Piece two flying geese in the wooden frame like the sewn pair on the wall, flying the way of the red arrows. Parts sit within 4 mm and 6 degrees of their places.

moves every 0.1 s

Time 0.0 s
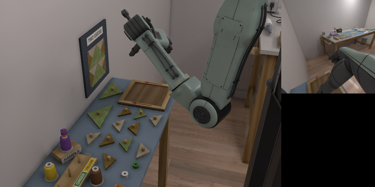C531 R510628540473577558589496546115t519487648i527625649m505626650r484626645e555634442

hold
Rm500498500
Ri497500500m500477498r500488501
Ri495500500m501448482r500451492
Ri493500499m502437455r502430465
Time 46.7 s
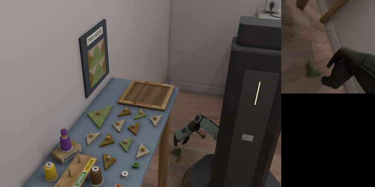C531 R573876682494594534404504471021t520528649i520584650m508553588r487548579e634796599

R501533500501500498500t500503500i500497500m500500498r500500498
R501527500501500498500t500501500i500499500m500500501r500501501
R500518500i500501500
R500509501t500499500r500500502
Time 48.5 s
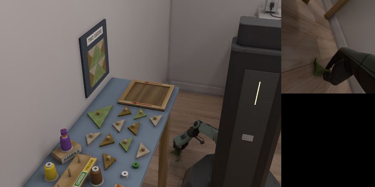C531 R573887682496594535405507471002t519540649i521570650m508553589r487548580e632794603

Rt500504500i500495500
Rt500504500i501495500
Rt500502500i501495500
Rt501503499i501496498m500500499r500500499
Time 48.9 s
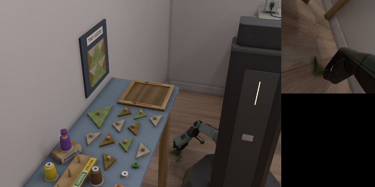C531 R573887682496594535405507471000t519542649i522566651m508553589r487548580e632794603

Rt501507498i501492497m500499496r500500496
Rt501508497
R500499500t501509498i501492498m500500496r500500496
R500497500m500500496r500500497
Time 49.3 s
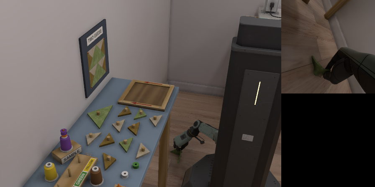C531 R573887682496594535405507471000t520543649i522566651m508552585r487549575e632795603

R500496500m500500496r500500497
R500494500m500500496r500501497
R500492500
R500490500m500500496r500501497
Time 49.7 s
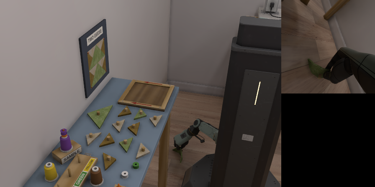C531 R573884682496594535405507471000t520543649i522566651m508552580r486550572e632795602

R500490500
R500491500m500501497r500501497
R500493500
R500495500
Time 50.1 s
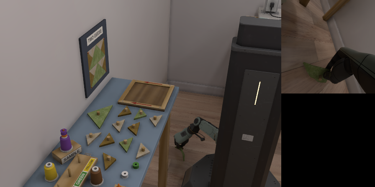C531 R573880682496594535405507471000t520543649i522566651m508553577r486551568e633795600

R500497500m500501499r500501499
hold
hold
hold
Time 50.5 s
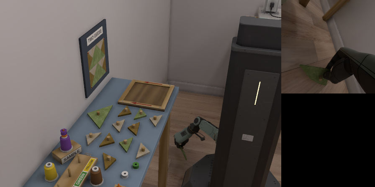C531 R573880682496594535405507471000t520543649i522566651m508554576r486551568e633795600

R500498500
R500495500e500495500
R500492500e500490501
R500489500e500487501
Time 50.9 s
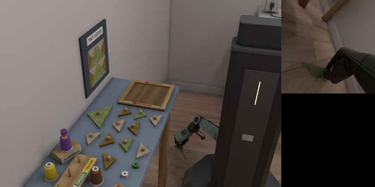C531 R573877682496594535405507471000t520543649i522566651m508554576r486551568e633793600

R500487500e500486500
R500484500e500483500
R500480500e500481500
R500477500e500480499
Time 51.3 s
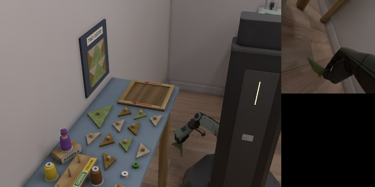C531 R573868682496594535405507471000t520543649i522566651m508554576r486551568e633786600

R500475500e501480498
R500477500e500480499
R500479500e500480500
R500480500e500480500
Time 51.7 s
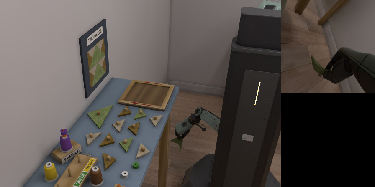C531 R573858682496594535405507471000t520543649i522566651m508554576r486551568e633777599

R500480500e500480500
R500480500e500480500
R500480500e500480500
R500481500e500480501
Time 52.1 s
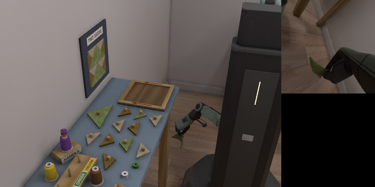C531 R573849682496594535405507471000t520543649i522566651m508554576r486551568e633768599

R500481500e500480501
R500481501e500480501
R500479501e500480500
R500479500e500480500
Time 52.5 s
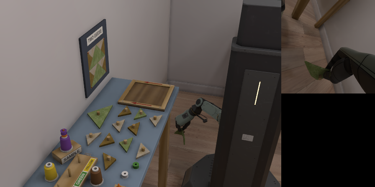C531 R573840682496594535405507471000t520543649i522566651m508554576r486551568e633759600

R500481499e500480500
R500480500e500480500
R500479500e500480500
R500480500e500480500
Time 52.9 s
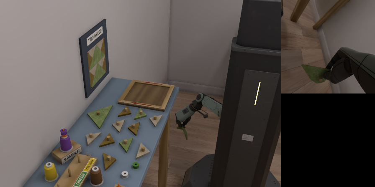C531 R573832682496594535405507471000t520543649i522566651m508554576r486551568e633750599

R500481500e500480500
R500481500e500480500
R500479500e500480500
R500480500e500480500
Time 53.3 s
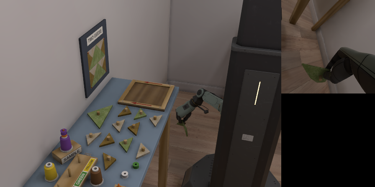C531 R573822682496594535405507471000t520543649i522566651m508554576r486551568e633741599

R500481500e500480500
R500481500e500480500
R500479500e500480500
R500480500e500480500
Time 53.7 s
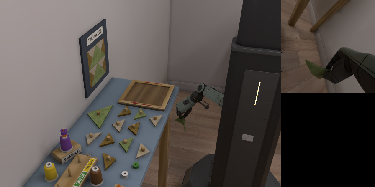C531 R573814682496594535405507471000t520543649i522566651m508554576r486551568e633732599

R500480500e500480500
R500479500e500480500
R500481500e500480500
R500482500e500480500
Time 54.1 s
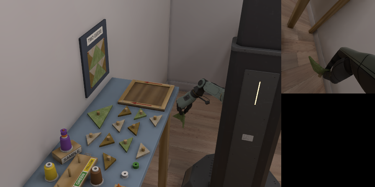C531 R573805682496594535405507471000t520543649i522566651m508554576r486551568e633723599

R500481500e500480500
R500479500e500480500
R500479500e500480500
R500480500e500480500
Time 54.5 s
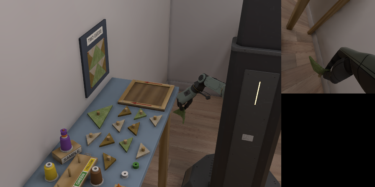C531 R573796682496594535405507471000t520543649i522566651m508554576r486551568e633714599

R500481500e500480500
R500480500e500480500
R500479500e500480500
R500480500e500480500
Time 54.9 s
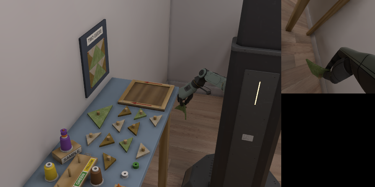C531 R573787682496594535405507471000t520543649i522566651m508554576r486551568e633705599

R500482500e500480501
R500485500e499480502
R500488500e499482502
R500492500e500489501
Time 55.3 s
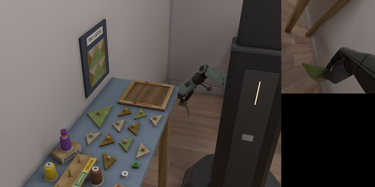C531 R573780682496594535405507471000t520543649i522566651m508554576r486551568e633697600

R500495500e500495500
hold
hold
hold
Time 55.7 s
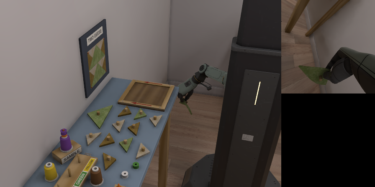C531 R573780682496594535405507471000t520543649i522566651m508554576r486551568e633695600

R500498500
R500495500e500495500
R500491500e500490500
R500486500e500486500
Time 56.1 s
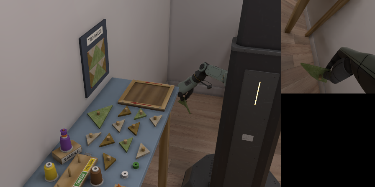C531 R573777682496594535405507471000t520543649i522566651m508554576r486551568e633693600

R500482500e500483499
R501478499e500481499
R501475499e501480498
R500476500e500480499
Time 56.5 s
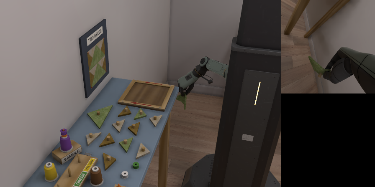C531 R574768682496594535405507471000t520543649i522566651m508554576r486551568e633685599

R499479501e500480500
R500480501e500480500
R500480500e500480500
R500481500e500480500
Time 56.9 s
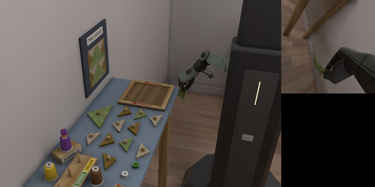C531 R573757682496594535405507471000t520543649i522566651m508554576r486551568e633676599

R500481500e500480500
R500480500e500480500
R500479500e500480500
R500480500e500480500
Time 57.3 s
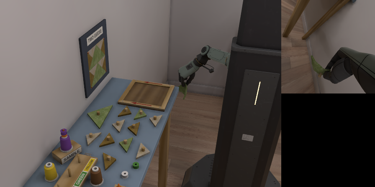C531 R573748682496594535405507471000t520543649i522566651m508554576r486551568e633667599

R500480500e500480500
R500481500e500480500
R500480500e500480500
R500480500e500480500
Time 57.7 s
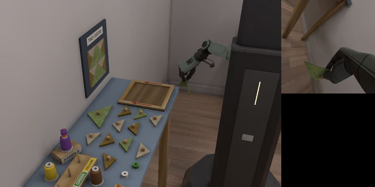C531 R573741682496594535405507471000t520543649i522566651m508554576r486551568e633658599

R500480500e500480500
R500481500e500480500
R500481500e500480500
R500480500e500480500
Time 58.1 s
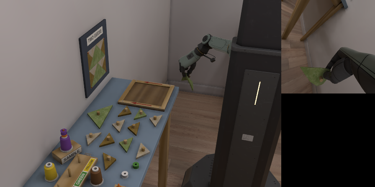C531 R573731682496594535405507471000t520543649i522566651m508554576r486551568e633649599

R500479500e500480500
R500480500e500480500
R500480500e500480500
R500480500e500480500
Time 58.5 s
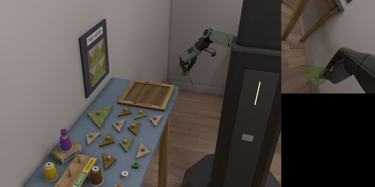C531 R573722682496594535405507471000t520543649i522566651m508554576r486551568e633640599

R500483500e500480501
R500488500e499481502
R500492500e499487501
hold
